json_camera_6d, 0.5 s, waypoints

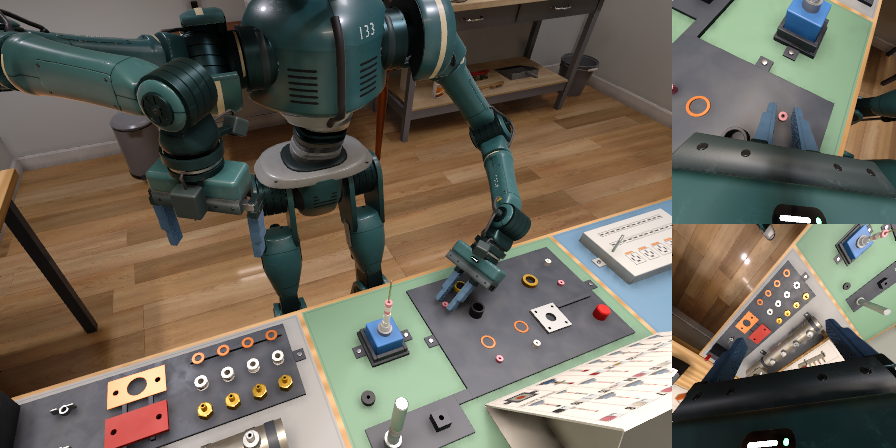R -164 23 562, -1 74 67, 98 13 -12, 110. L 236 163 876, -57 80 17, -58 -54 61, 22. Base. Camera 1539, 0 -74 -68
{"right": {"position": [-0.164, 0.023, 0.562], "rotation": [0.176, -0.660, 0.731, 0.984, 0.125, -0.124], "gripper": 0.110}, "left": {"position": [0.236, 0.163, 0.876], "rotation": [-0.584, -0.248, -0.773, -0.576, -0.544, 0.610], "gripper": 0.022}, "base": [0.000, 0.000, 0.000]}

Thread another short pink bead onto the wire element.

{"right": {"position": [-0.164, 0.022, 0.562], "rotation": [0.176, -0.660, 0.730, 0.984, 0.125, -0.124], "gripper": 0.110}, "left": {"position": [0.236, 0.164, 0.876], "rotation": [-0.584, -0.248, -0.773, -0.576, -0.544, 0.610], "gripper": 0.008}, "base": [0.000, 0.000, 0.000]}
